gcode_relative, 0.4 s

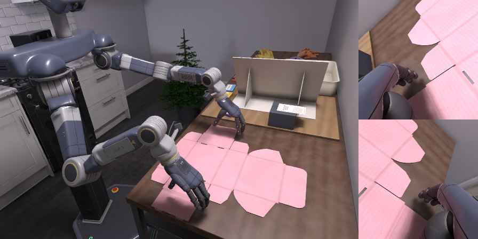R 553 -396 46, -13 5 -99, 93 -33 -14, 96, tips 15 -12 123, 21 106 124, 4 106 125, -13 107 122, -28 104 102. L 689 -14 47, -15 5 -99, -93 33 16, 96, tips 15 12 123, 21 -106 124, 4 -106 125, -13 -107 122, -28 -104 102. Base. Camera 640 -878 587, -16 86 -49, 99 14 -8

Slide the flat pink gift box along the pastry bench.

T1 G91 G1 X-0.3 Y0.5 Z0.4
T2 G91 G1 X0.4 Y0.2 Z-0.2 A0.1 B-0.1 C-0.1 S96.0
